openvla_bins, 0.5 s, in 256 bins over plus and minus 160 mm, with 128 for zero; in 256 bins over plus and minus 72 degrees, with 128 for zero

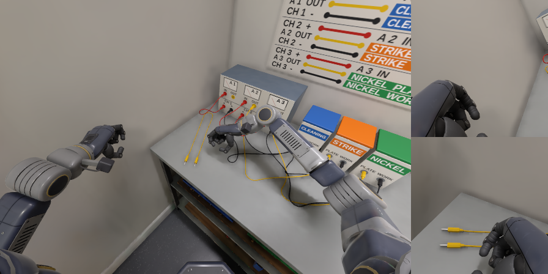R 45 49 663, -33 83 46, -78 -51 36, 10, tips 17 29 106, 18 65 108, 6 43 74, -10 40 66, -21 39 59. L -270 24 537, 14 26 95, 0 96 -26, 10, tips 17 -29 106, 18 -65 108, 7 -44 74, -10 -40 66, -21 -39 60. Base. Head 0 46. Camera 582, 0 -70 -72

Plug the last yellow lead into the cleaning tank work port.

78 133 155 117 116 110 27 128 128 128 128 128 128 128 128 128 128 128 128 128 128 128 127 128 128 128 128 128 27 128 128 128 128 128 128 128 128 128 128 128 128 128 128 128 128 128 128 128 128
